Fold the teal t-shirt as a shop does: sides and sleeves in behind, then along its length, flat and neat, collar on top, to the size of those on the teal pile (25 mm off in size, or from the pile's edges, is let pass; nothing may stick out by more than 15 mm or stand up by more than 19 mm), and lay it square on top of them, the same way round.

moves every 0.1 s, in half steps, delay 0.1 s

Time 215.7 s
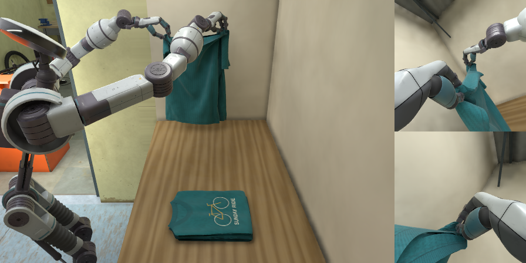C529 R530582697549564559541424550000t523553651i529573654m506572654e455605550 L448591700561579511423562486000t522447650i529426654m507428654e297623701

hold
hold
hold
hold
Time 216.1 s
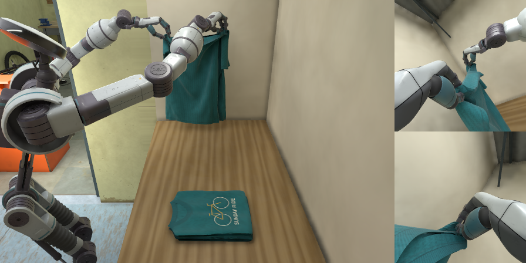C529 R530582697549564559541424550000t523553651i529573654m506572654e455605550 L448591700561579511423562486000t522447650i529426654m507428654e297623701

hold
hold
hold
hold
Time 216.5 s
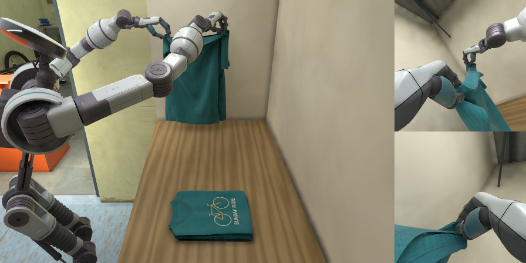C529 R530582697549564559541424550000t523553651i529573654m506572654e455605550 L448591700561579511423562486000t522447650i529426654m507428654e297623701

hold
hold
hold
hold
hold
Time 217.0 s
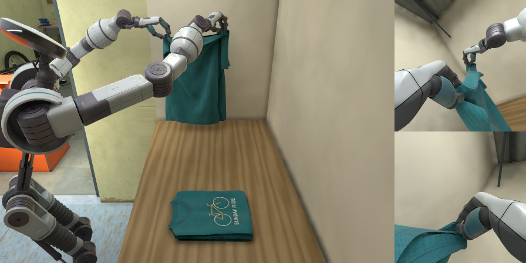C529 R530582697549564559541424550000t523553651i529573654m506572654e455605550 L448591700561579511423562486000t522447650i529426654m507428654e297623701

hold
hold
hold
R493510534e476484533 L492510532
R488522566e448472565 L485522563
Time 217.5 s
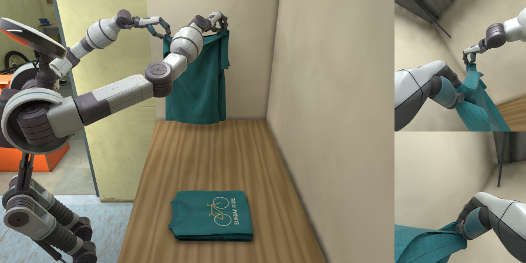C529 R530583699549564559541424550000t523553651i529573654m506572654e453604552 L448592702561579511422562486000t522447650i529426654m507428654e296623701

R482538571500500500500e449488569 L482540571
R487554550e470514541 L484556553
R500562500497500503500 L497558506499502501500
R512558451497500503500 L509554459500502503500
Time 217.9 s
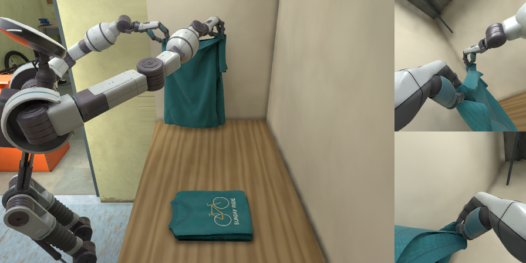C529 R526594710549566558541424551000t523553651i529573654m506572654e448605560 L445602713561579510422561486000t522447650i529426654m507428654e289625700

R519560423496500504500 L512554434501502504500
R514562421497498506500 L510556431500504506500
R506560429496498504500 L504560439498504507500
R501564436494498505500e547534415 L501562442498504507500
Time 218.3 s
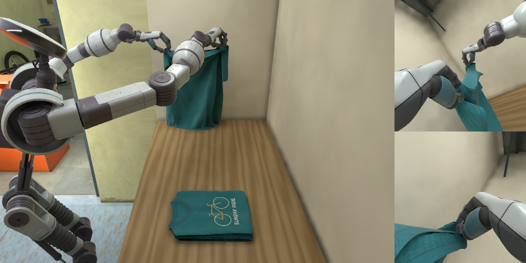C529 R530607693547568556544427552000t523553651i529573654m506572654e461616541 L447615698558581509420558488000t522447650i529426654m507428654e287627700

R501564434494498505500 L502560438500504506500
R504562425494498505500 L504558431500504506500e503504500
R506560418494498505500 L506558424498504507500e501504501
R506558418494498505500 L504556422498504507500
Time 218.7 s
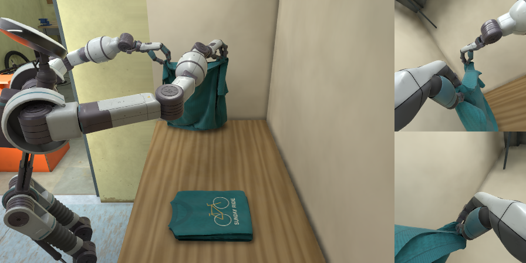C529 R530621679544572554545430556000t523553651i529573654m506572654e469624524 L448628684555583507417555490000t522447650i529426654m507428654e287628700

R505564420493498507500 L503560424498504507500
R502562422491498505500e519520414 L503560427498504507500
R502562419493498504500e516518414 L501560425498504507500
R502560417494498505500 L502560422500504506500
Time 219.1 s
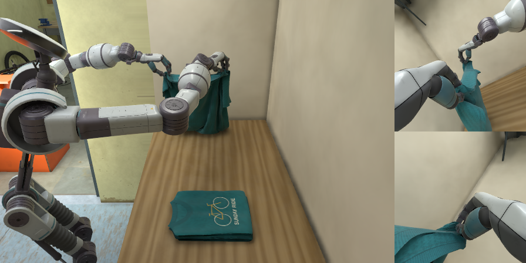C529 R531635662541576551547435559000t523553651i529573654m506571654e473630506 L448642667551586504414551492000t522447650i529426654m507428654e292632700

R503562415493498507500 L503560418500504506500
R503564415493498507500 L503560418500504508500
R503562415494498505500e503518418 L505560420500504508500
R505564417494498505500e500514418 L504560422500504506500
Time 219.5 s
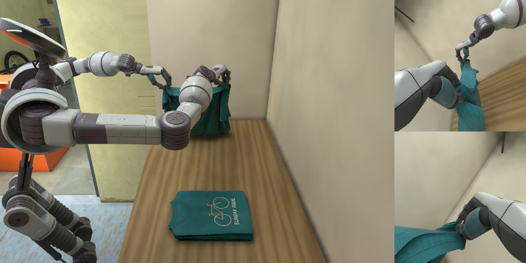C529 R531649643538579548549439562000t523553651i529573654m506571654e474636488 L449655649546589503412547494000t522447650i529426654m507428654e300638701

R503562418494498505500 L502562422500504506500
R502564417491500505500 L502562422498506507500e548532496
R502564417491500505500 L503560421500506508500e553534495
R502562417494500505500 L504560420501506507500e560540491
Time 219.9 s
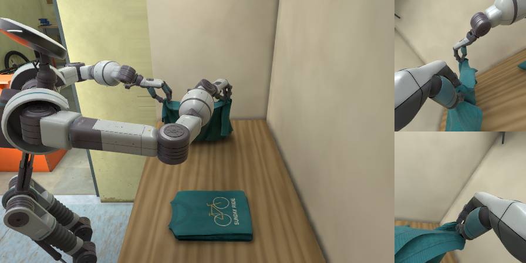C529 R532662626535583544551444565000t523553651i529573654m506571654e473639472 L449669632542591501409542498000t522447650i529426654m507428654e310645700

R503564415494500505500 L504562420501506507500e558544490
R505566417493500507500 L502564419500506506500e557548485
R504558420494498505500 L502558419500506506500e559546484
R502564419493498507500 L502562419501506507500e562550478
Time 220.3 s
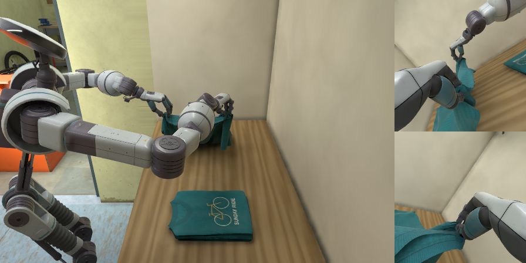C529 R532677607532586540553449568000t523553651i529573654m506571653e470643456 L450683614538593499408538502000t522447650i529426654m507428654e323656697

R502560419493500504500 L503558421501506507500e562552475
R502558419494500505500 L503556421500506506500e561550471
R502564419493500507500 L502560419500504506500e559552470
R503554421494500505500 L503554421500504506500
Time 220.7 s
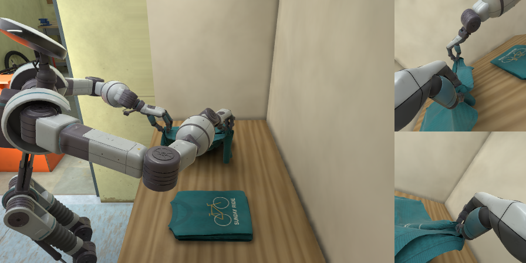C529 R533690590528589536555454570000t523553651i529573654m506571653e465644443 L451695597534594498406534506000t522447650i529426654m507428654e336667691

R503558421494500505500 L502556422501506507500
R503560421493500504500 L502556422501506507500
R502554422494500505500 L500552421500506506500e554546458
R500550421494500505500 L500546421500506506500e554542455
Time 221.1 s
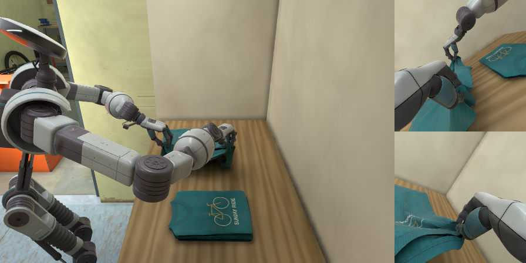C529 R533703572525591532556459572000t523553651i529573654m506571653e460644431 L451707580529596497405529510000t523447650i529426654m507428654e348678682

R500544418494502505500 L500542421501504507500e556542451
R500542418494502505500 L500540418500504506500e554542447
R502544419494502505500 L500540418501506504500e552540447
R501548425494502505500 L500542424503506506500e546538447
